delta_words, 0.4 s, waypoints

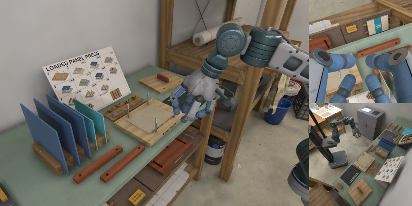R 107 396 559, -33 94 8, -93 -34 14, 30, tips 0 -24 157, 24 0 157, 0 25 158, -24 0 158. Base. Camera 666, 1 54 84, 100 -2 0

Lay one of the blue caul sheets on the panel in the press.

R left 1 tipaway 0t500500500i500500500m500500500r499500500 B617498475
